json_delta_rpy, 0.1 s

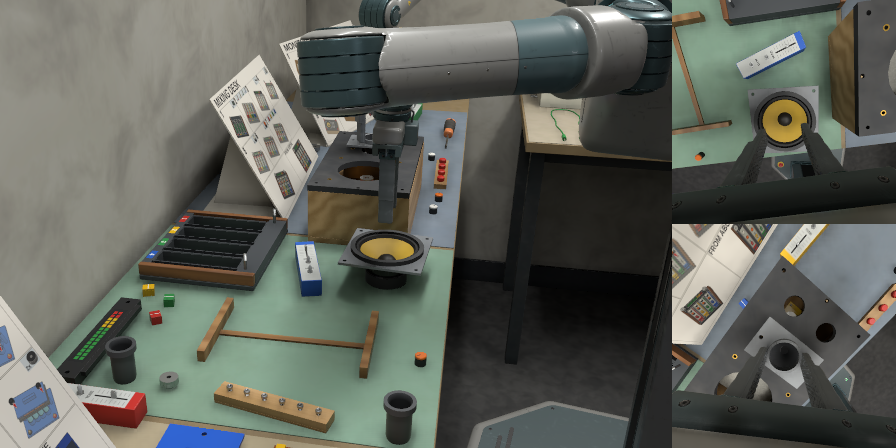R 557 -142 940, 0 0 -100, -76 -65 0, 56. L 426 196 924, 0 0 -100, 18 -98 0, 56. Base. Camera 97 1354 1451, 31 -85 -42, -94 -35 1

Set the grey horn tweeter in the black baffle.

{"right": {"position": {"x": 0.1, "y": 0.0, "z": -3.5}, "grip": 0.36}}
